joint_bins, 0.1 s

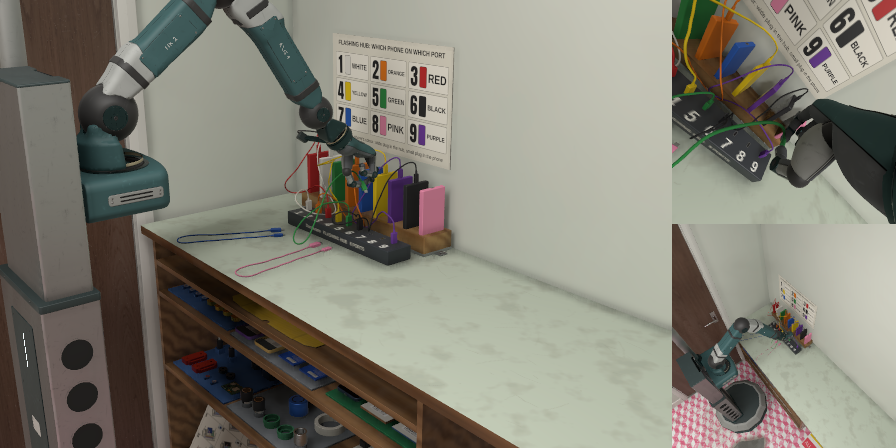R joints 8 39 109 -11 -11, 645 -74 182, 8 -12 -99, 100 1 8, 2, tips 18 34 106, 20 57 108, 7 45 63. Torso joints 741. Base. Camera -550 -1573 732, 56 76 -32, 80 -60 -1

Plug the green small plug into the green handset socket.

122 122 130 133 135 0 128 128 128 128 128 128 128 128 128 128 128 128 128
